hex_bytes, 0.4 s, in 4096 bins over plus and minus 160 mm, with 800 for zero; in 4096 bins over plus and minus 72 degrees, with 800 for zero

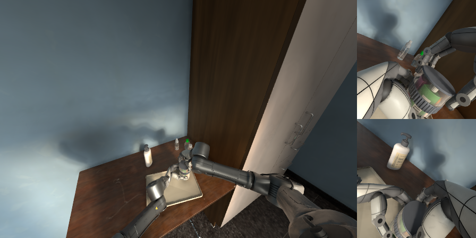R 40 640 533, -2 100 -2, -53 1 85, 66, tips 12 11 134, 26 92 136, 6 94 135, -11 86 131. L 38 697 536, 91 34 23, 24 0 -97, 61, tips 12 -11 134, 25 -88 135, 7 -89 135, -11 -88 131. Base. Camera 742, 0 48 87, 100 0 0

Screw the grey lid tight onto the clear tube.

80A8178047F4809AE08228008008008008008008008008008008008008008008008008008008E1800800800800800800800800800800800800800800800
